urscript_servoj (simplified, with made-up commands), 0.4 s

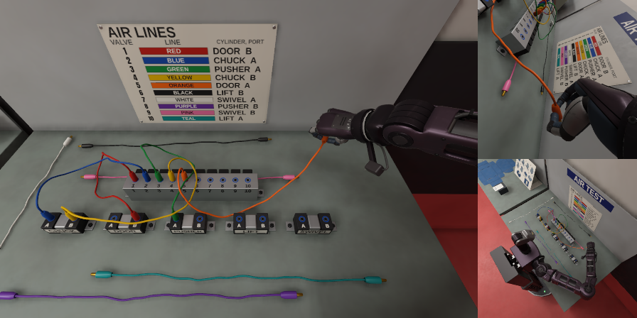R joints 108 67 -121 114 71 -25 -13, 524 -211 142, 48 -12 -87, 44 89 12, 4, tips 14 25 91, 15 46 92, 6 38 53, -9 36 47, -18 35 43. Torso joints 679. Base. Head 0 50. Camera 128 -3 536, 64 0 -77, 0 -100 0
servoj([1.8932, 1.1765, -2.1057, 1.9966, 1.2430, -0.4436, -0.2316])
rq_move(243)
set_thumb([0.014, 0.025, 0.091])
set_index([0.015, 0.046, 0.092])
set_middle([0.006, 0.038, 0.053])
set_ring([-0.009, 0.036, 0.047])
set_little([-0.018, 0.035, 0.043])
set_torso([0.679])
set_base([0.000, 0.000, 0.0000])
set_head([-0.0001, 0.8716])

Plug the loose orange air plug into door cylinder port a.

servoj([2.0201, 1.1160, -2.0058, 2.0767, 1.5269, -0.6155, 0.0126])
rq_move(255)
set_thumb([0.016, 0.042, 0.082])
set_index([0.019, 0.028, 0.078])
set_ring([-0.009, 0.035, 0.047])
set_little([-0.018, 0.034, 0.044])
set_base([0.000, 0.000, 0.0003])
set_head([0.0020, 0.8728])
